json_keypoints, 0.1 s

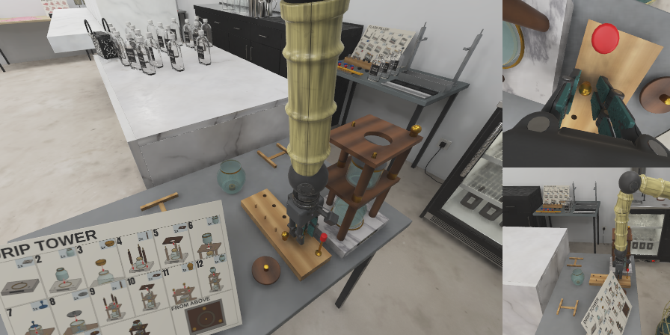R 553 -341 814, -4 -11 -99, 44 89 -12, 30. Camera 480 78 1382, 39 -67 -64, -87 -50 0
{"arm": {"points": [558.0, -327.3, 932.8, 541.7, -362.9, 816.7, 563.6, -318.7, 810.7]}}

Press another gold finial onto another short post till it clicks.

{"arm": {"points": [558.5, -328.6, 933.7, 548.4, -349.9, 815.6, 557.2, -332.1, 813.3]}}
